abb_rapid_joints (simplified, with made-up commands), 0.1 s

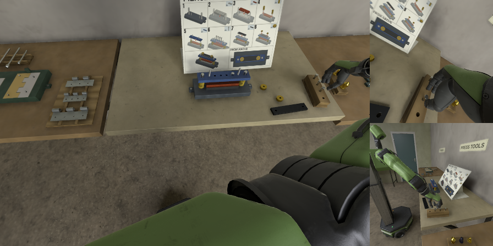R joints -59 100 45 30 122, 360 -755 83, 0 0 -100, 90 -44 0, 23, tips 15 28 125, 24 65 126, 7 66 126, -10 40 66. Torso joints 714. Base. Camera 113 -25 603, 48 -19 -86, -37 -93 0
MoveAbsJ [-58.6,99.7,44.8,29.6,121.6], v10, fine, tool0;
g_MoveTo 22.7;
Set_thumb [14.9,28.0,124.6];
Set_index [24.0,65.5,125.8];
Set_middle [6.6,65.8,125.5];
Set_ring [-10.0,40.5,65.7];
Set_torso [714.1];
Set_base [0.0,0.0,0.0];

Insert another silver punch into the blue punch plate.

MoveAbsJ [-58.6,99.7,44.8,29.6,121.7], v200, fine, tool0;
g_MoveTo 23.1;
Set_thumb [15.0,27.7,124.5];
Set_index [24.0,65.4,125.8];
Set_middle [6.6,66.1,125.5];
Set_ring [-10.0,40.5,65.8];
Set_torso [690.7];
Set_base [-0.1,0.0,0.0];
